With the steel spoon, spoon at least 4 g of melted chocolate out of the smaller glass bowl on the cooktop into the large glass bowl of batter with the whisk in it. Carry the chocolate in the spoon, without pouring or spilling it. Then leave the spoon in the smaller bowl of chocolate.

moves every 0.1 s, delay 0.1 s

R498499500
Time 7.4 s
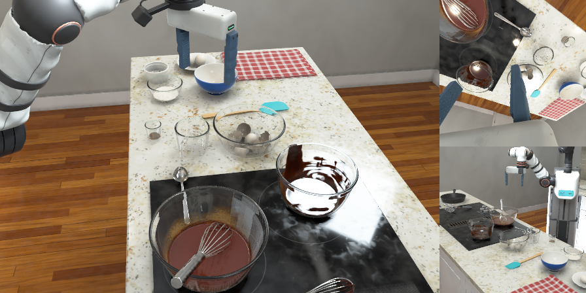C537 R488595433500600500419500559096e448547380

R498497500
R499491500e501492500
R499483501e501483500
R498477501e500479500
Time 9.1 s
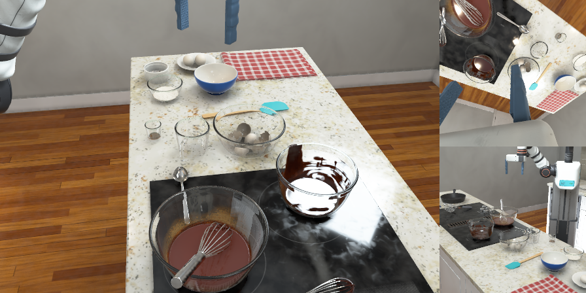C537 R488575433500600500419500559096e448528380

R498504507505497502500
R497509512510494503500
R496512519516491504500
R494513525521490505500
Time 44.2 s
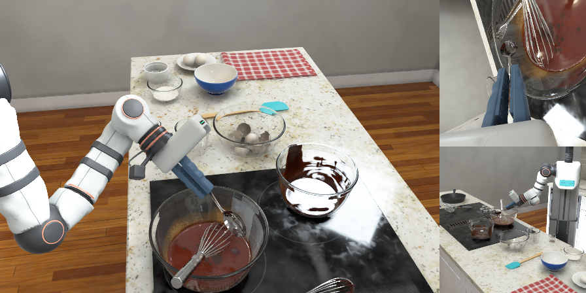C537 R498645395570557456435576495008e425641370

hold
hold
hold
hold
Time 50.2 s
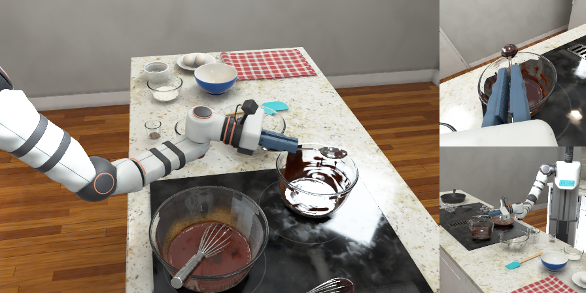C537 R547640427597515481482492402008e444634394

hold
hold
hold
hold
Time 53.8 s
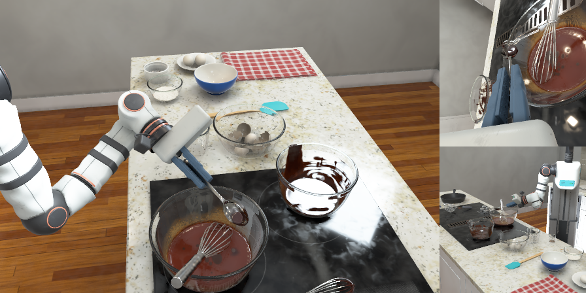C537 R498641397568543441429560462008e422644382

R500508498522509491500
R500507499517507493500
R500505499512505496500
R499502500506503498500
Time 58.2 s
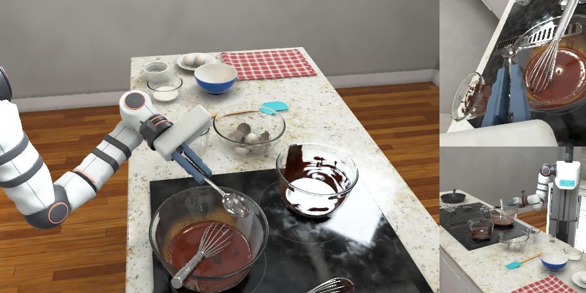C537 R497638398569532434427536441008e422644386

R502491506474496510500
R510492511475494509500
R528497523483487506500
R545502534492479504500
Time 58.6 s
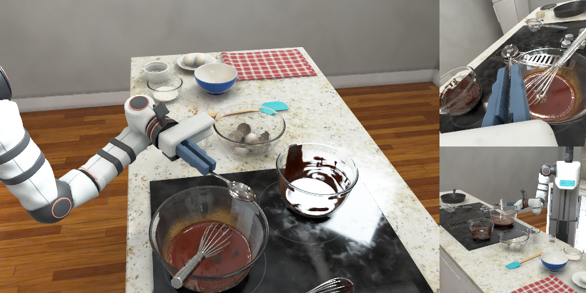C537 R501634402572513432432495427008e422644389

R554505539498475502500
R557506539501474502500
R557506537503474503500
R554506534504476506500
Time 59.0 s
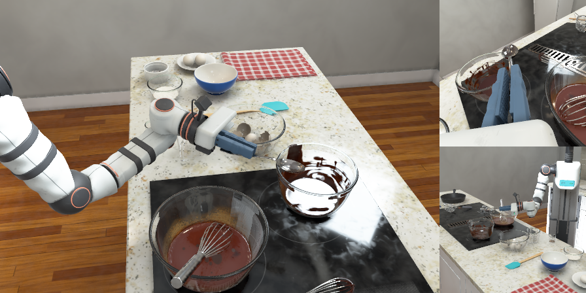C537 R526636419591514460461489408008e431641392

R544507523505483515500
R532509511506490523500
R522511504507495526500
R516513500507498526500
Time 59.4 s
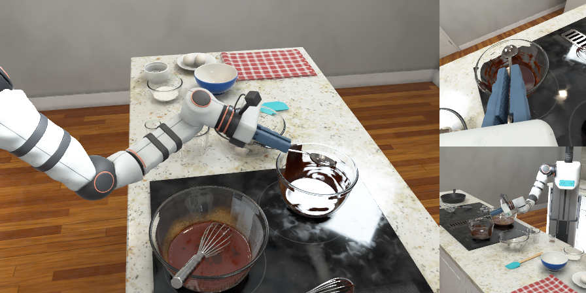C537 R543640427592535480483489402008e443634396

R513518499506499523500
R511522499504500519500
R508522499503500515500
R506519499503500511500
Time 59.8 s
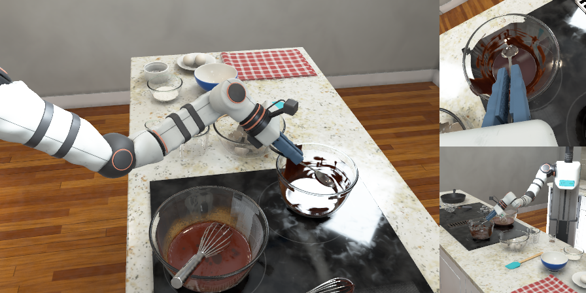C537 R551650427572568485488490401008e453625401

R504515499502500506500
R502512499502500503500
R501509499501500502500
R501506499
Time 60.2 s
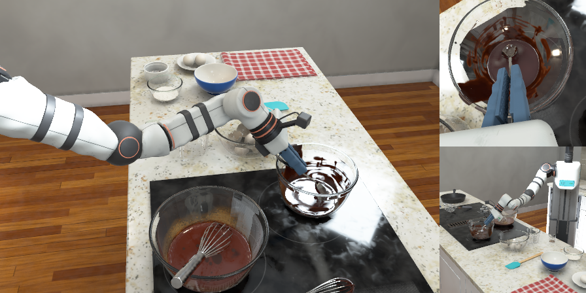C537 R553657426565575487489492401008e456620405

R500502500501500501500
R498500500
hold
hold
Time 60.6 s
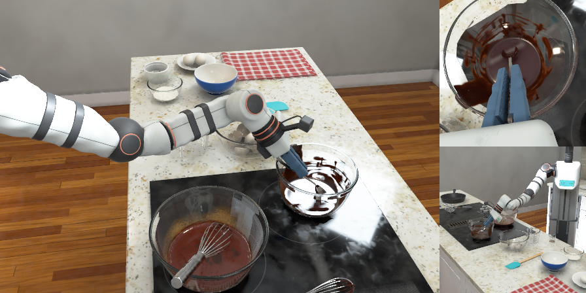C537 R554658426564576487490492401008e457619406

hold
hold
hold
R498498499
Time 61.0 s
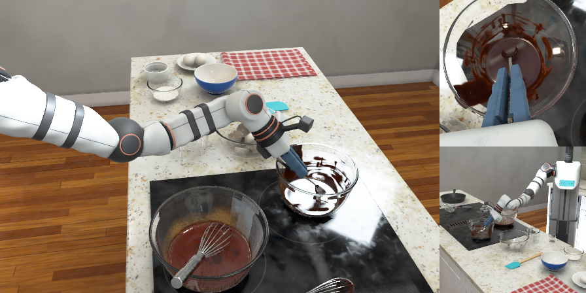C537 R554658426564576487489492401008e457619406

hold
hold
hold
R499499500500500500522
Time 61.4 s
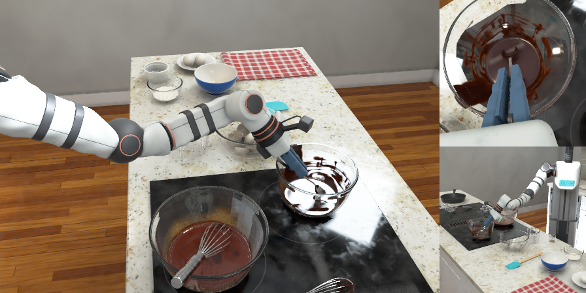C537 R553658426564576487489492401008e457619405

hold
hold
hold
R500494498
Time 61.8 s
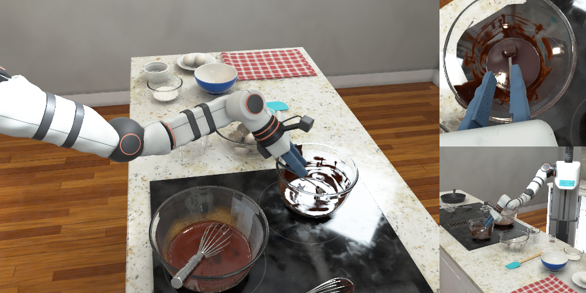C537 R554658426564576487489492401030e457619406

R503485495
R501472495
R496459498
R488453501499500500517
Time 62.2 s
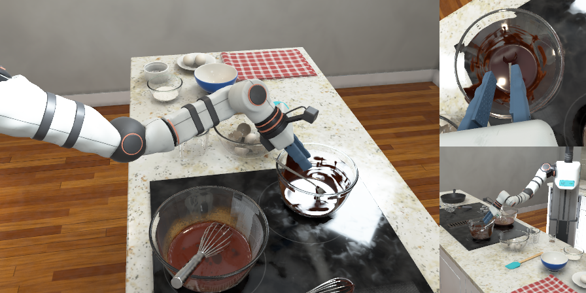C537 R554650425564576487490492401030e458618404

R480450503
R474453504500501500540
R471458504500501500540
R474466504500501500540
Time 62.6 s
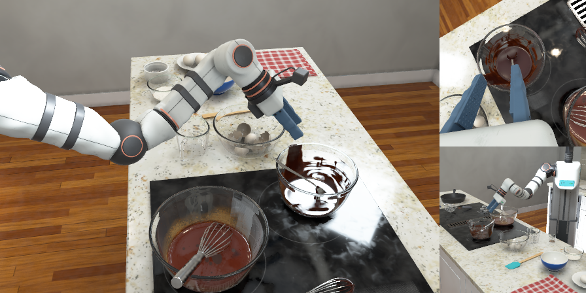C537 R546629426564575487490492401061e459618403

R480475503500501501527
R488485501
R494494500
hold
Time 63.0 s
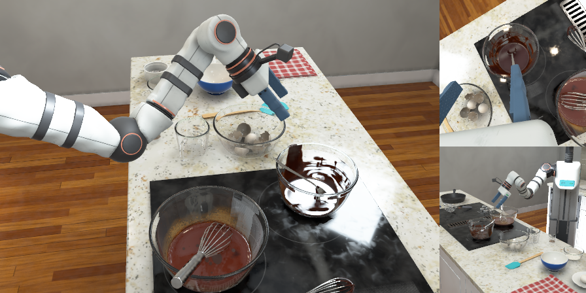C537 R539619427564576487489492401096e459618404

hold
hold
hold
hold
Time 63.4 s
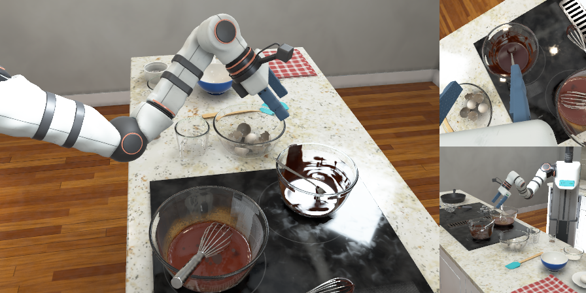C537 R539619427564576487489492401096e459617404

R499499500
hold
hold
hold
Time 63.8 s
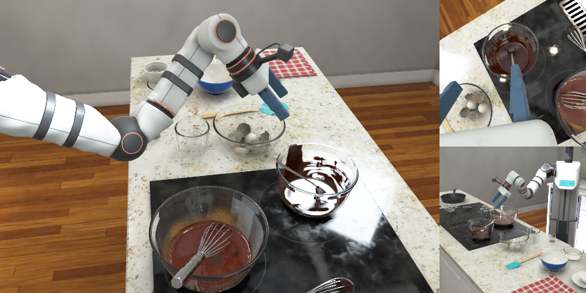C537 R539619427564576487489492401096e459617405

hold
hold
hold
hold
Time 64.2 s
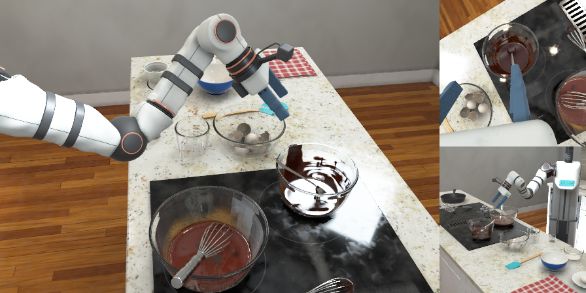C537 R539619427564576487489492401096e459617405

hold
hold
hold
hold
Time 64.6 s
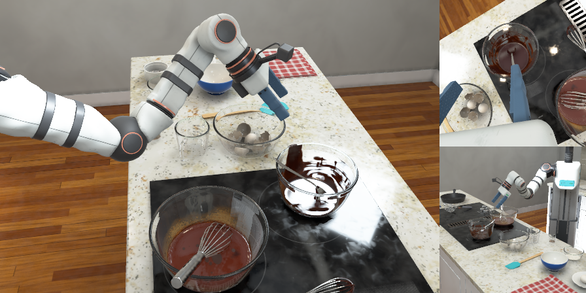C537 R539619427564576487489492401096e459617405

done
